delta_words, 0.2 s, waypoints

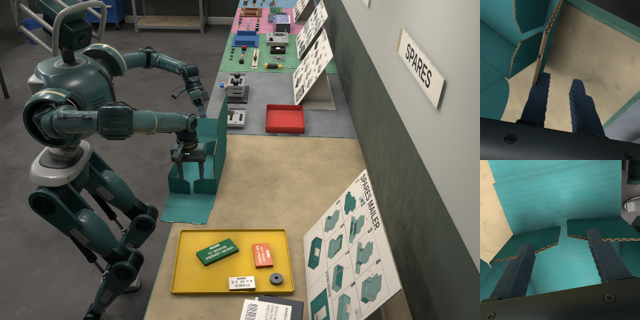R -167 861 1238, 3 100 0, -100 3 7, 58. L -145 838 1600, 29 82 -49, 3 51 86, 23. Base. Camera 944, 0 54 84, 100 0 0

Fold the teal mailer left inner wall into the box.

R left 2 down 10 near 1 tipleft 1 open 2 L right 16 up 14 near 38 tipright 2 open 15 B500500500
